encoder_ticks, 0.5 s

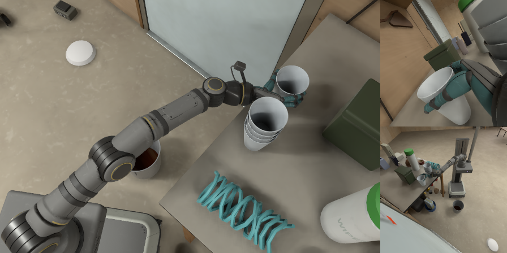R joints 38 68 -13 34 97 -36 4, 545 -581 1080, 71 -68 -16, -69 -72 4, 79, tips 13 -12 103, 18 81 105, 3 78 105. Torso joints 532. Camera 66 -374 1879, 37 5 -93, 15 -99 0
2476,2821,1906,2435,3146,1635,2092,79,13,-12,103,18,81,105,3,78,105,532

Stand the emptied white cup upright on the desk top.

2471,2825,1897,2448,3133,1636,2119,65,12,3,107,18,69,106,3,69,105,533
